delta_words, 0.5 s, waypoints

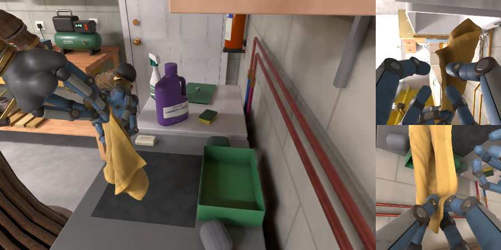R -190 248 460, 65 70 32, 13 -51 85, 0, tips 0 -11 184, 8 5 176, -6 6 178, -13 -10 182. L -220 381 573, 4 29 -95, 69 68 24, 43, tips 0 31 179, 32 0 179, 0 -32 179, -32 0 179. Base. Camera 610, 0 52 85, 100 0 0

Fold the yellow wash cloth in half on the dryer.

R right 2 away 5 cw 9t500539475i468495474m506463469r546510464 L left 5 up 3 near 14 tipnear 1 ccw 1 open 1t500500500i500500500m500499500r499500501 B500500500
